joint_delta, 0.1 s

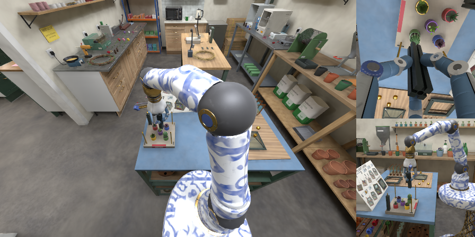R joints -30 16 7 95 -5 68 54, 433 248 1122, 4 -3 -100, 96 -28 5, 16, tips 0 -13 146, 15 8 147, -16 9 147. Torso joints 583. Base. Head 0 49. Camera 18 151 1605, 66 0 -75, 0 -100 0

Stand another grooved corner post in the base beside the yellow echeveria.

R462522529449489529486485t500506497i485495493m516495492 B500500500 E499500
